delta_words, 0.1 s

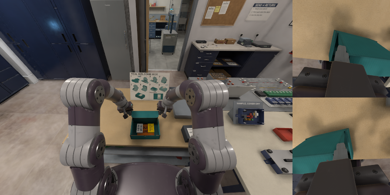R 104 595 450, -20 96 19, 98 21 -5, 0. L -122 597 446, 20 96 19, 97 -21 8, 0. Base. Camera 1648, 0 69 72, 100 0 0

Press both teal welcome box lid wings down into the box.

R left 3 down 16 near 29 tipnear 2 ccw 1 L right 3 down 16 near 28 tipnear 2 cw 1 B500500500
